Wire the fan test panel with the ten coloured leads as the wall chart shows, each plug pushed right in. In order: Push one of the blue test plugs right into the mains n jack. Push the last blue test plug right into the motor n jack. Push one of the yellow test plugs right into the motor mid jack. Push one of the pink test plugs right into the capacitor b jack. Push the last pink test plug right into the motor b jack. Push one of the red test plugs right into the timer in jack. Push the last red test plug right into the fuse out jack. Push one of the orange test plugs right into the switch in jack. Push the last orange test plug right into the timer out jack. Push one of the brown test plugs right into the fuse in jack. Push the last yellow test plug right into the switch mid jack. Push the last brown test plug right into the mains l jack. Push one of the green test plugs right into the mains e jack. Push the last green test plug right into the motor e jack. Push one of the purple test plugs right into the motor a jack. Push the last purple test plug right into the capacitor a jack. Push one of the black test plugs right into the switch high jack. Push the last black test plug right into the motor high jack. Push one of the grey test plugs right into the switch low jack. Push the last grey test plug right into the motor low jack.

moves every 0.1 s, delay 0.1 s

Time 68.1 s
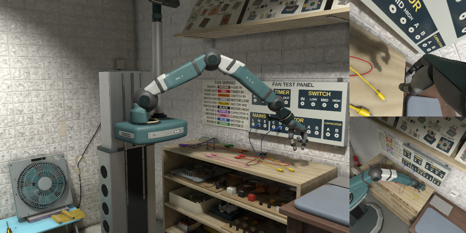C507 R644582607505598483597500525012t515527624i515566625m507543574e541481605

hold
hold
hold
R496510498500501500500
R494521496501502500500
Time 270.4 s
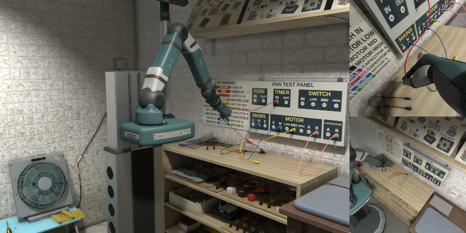C507 R569559698499557582586543471000t511544624i517549625m507545563e504449624

R498501496
hold
hold
hold
hold
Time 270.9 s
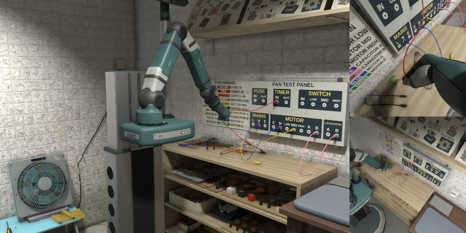C507 R568560695499558581585544470000t511544624i517549625m507545563e503448623

hold
hold
hold
hold
hold
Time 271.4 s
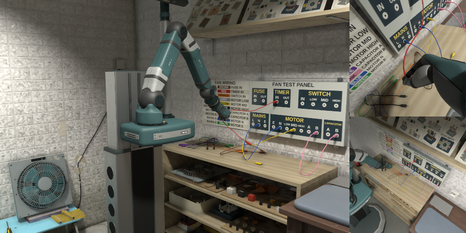C507 R568560695499558581585544470000t511544624i517549625m507545563e503448623

hold
R501498500
R508490500501501500500
R517482500501503499500
R523476499502504499500
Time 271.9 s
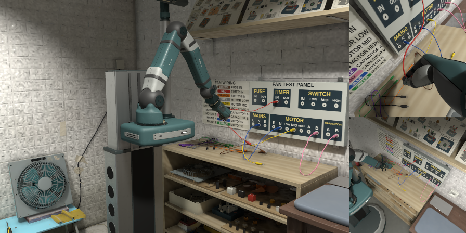C507 R569558695500558582584544469000t511544624i517549625m507545563e503448622

R527473498503506499500
R529473494503507500500
R530476489502507500500
R531481483503508499500
R530485479503509499500
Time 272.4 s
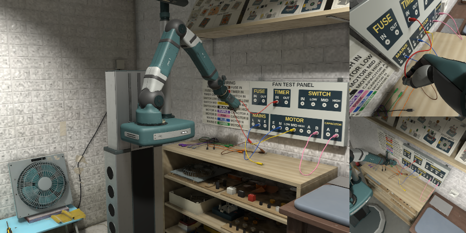C507 R584545693509554584581545462000t511544624i517549625m507545563e502446618

R527488479503508499500
R522490481502507500500
R513494488501504500500
R505498495
hold
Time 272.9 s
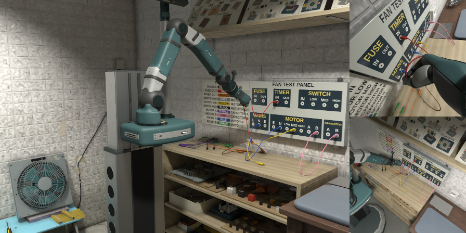C507 R596538684520550584576546454000t511544624i517549625m507545563e504446615

hold
hold
hold
hold
hold
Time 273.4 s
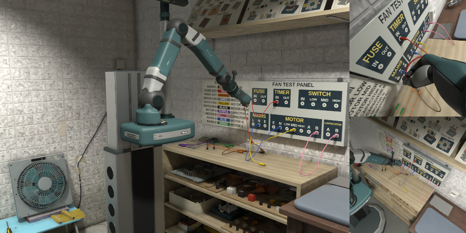C507 R597538683520551584576546454000t511544624i517549625m507545563e504446615

hold
R499486499502500497500
R498472498504500495500
R497463498505500493500
R497462498505500493500
